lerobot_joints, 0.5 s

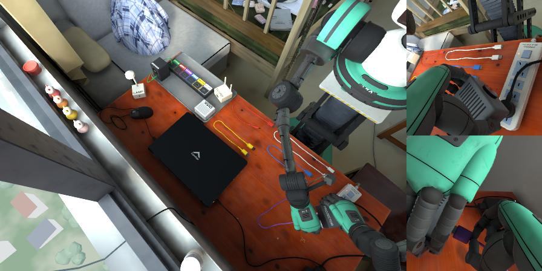R joints 70 -1 -49 55 70 -65 -14, 584 145 93, -23 26 -94, 56 83 9, 0, tips 17 37 106, 19 52 109, 6 45 63, -10 43 56, -22 42 51. L joints 96 39 -90 68 123 -98 -107, 520 186 121, 2 0 -100, 74 67 1, 67, tips 32 -9 124, 20 -92 125, 4 -89 126, -13 -85 121, -28 -83 109. Torso joints 212. Base. Camera 843 -87 878, -27 -31 -91, -70 71 -3
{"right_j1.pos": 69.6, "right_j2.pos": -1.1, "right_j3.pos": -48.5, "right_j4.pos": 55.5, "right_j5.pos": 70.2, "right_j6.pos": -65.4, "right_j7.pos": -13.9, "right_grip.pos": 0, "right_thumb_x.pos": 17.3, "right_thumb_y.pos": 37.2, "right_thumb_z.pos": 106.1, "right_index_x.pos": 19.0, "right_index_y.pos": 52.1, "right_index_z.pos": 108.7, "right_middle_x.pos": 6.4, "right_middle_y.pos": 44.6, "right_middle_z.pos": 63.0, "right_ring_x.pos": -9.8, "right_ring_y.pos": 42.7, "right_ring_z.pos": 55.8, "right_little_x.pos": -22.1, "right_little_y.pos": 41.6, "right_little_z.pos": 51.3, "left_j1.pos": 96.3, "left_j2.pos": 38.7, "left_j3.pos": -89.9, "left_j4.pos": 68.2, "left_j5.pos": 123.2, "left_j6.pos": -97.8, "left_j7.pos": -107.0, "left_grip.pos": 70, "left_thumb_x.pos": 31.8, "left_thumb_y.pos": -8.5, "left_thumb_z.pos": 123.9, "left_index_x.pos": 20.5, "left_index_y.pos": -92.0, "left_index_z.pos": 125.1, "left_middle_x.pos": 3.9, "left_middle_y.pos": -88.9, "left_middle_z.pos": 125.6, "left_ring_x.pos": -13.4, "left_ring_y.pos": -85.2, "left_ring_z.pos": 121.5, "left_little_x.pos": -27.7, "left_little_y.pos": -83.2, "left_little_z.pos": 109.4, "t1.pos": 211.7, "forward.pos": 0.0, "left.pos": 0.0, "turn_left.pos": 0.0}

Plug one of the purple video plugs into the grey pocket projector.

{"right_j1.pos": 72.3, "right_j2.pos": -0.7, "right_j3.pos": -52.5, "right_j4.pos": 53.1, "right_j5.pos": 76.3, "right_j6.pos": -64.3, "right_j7.pos": -16.9, "right_grip.pos": 0, "right_thumb_x.pos": 18.8, "right_thumb_y.pos": 45.1, "right_thumb_z.pos": 102.2, "right_index_x.pos": 20.8, "right_index_y.pos": 43.3, "right_index_z.pos": 103.0, "right_middle_x.pos": 6.3, "right_middle_y.pos": 44.6, "right_middle_z.pos": 63.6, "right_ring_x.pos": -9.9, "right_ring_y.pos": 42.4, "right_ring_z.pos": 56.4, "right_little_x.pos": -21.7, "right_little_y.pos": 41.8, "right_little_z.pos": 51.5, "left_j1.pos": 96.4, "left_j2.pos": 38.8, "left_j3.pos": -89.8, "left_j4.pos": 68.3, "left_j5.pos": 123.3, "left_j6.pos": -97.8, "left_j7.pos": -106.9, "left_grip.pos": 54, "left_thumb_x.pos": 24.5, "left_thumb_y.pos": -65.4, "left_thumb_z.pos": 104.0, "left_index_x.pos": 20.4, "left_index_y.pos": -54.2, "left_index_z.pos": 120.3, "left_middle_x.pos": 4.8, "left_middle_y.pos": -72.0, "left_middle_z.pos": 122.4, "left_ring_x.pos": -11.9, "left_ring_y.pos": -78.2, "left_ring_z.pos": 120.9, "left_little_x.pos": -27.8, "left_little_y.pos": -82.9, "left_little_z.pos": 109.5, "t1.pos": 211.3, "forward.pos": 0.0, "left.pos": 0.0, "turn_left.pos": 0.0}
